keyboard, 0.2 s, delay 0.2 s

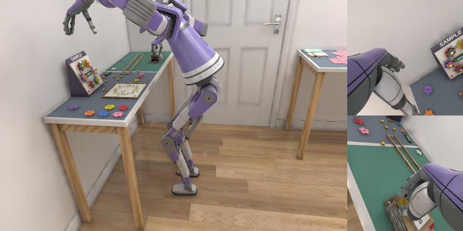R -149 480 1910, -1 100 0, -91 -1 -42, 14, tips 12 32 124, 25 60 126, 6 62 125, -10 43 55. L -419 166 1132, 0 100 0, 98 0 -17, 96, tips 15 12 123, 21 -106 124, 4 -106 125, -13 -107 122. Base. Camera 1346, -2 48 88, 100 5 0

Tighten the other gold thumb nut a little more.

R> z5 thumb 0 -2 0 index 0 2 0 middle 0 1 0
